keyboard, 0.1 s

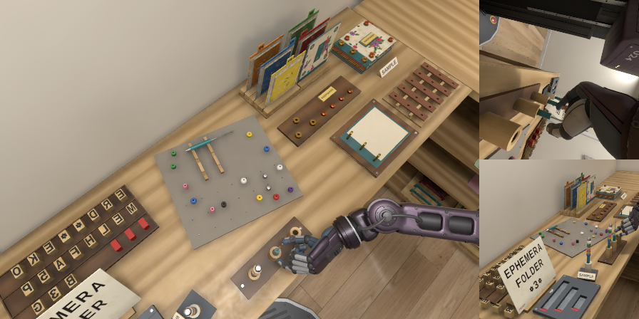R 111 647 102, -84 48 24, -30 -5 -95, 17, tips 12 19 104, 13 60 106, 5 37 62, -8 34 56, -18 33 50. Camera 737, 3 90 43, 100 -3 0

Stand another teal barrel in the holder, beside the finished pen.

> d3 r21 s1 k3 e2 j1
